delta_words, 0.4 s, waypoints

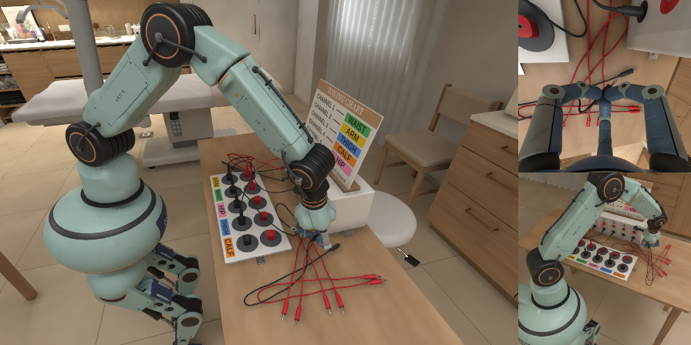R 138 536 469, 17 97 14, 96 -13 -25, 8, tips 0 -13 132, 9 4 131, -10 7 132. Base. Camera 612, -1 57 82, 100 2 0

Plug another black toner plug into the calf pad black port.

R left 89 up 22 away 10 tipnear 19 ccw 16 tipleft 11 close 8t500505497i500499500m504493495 B500500500
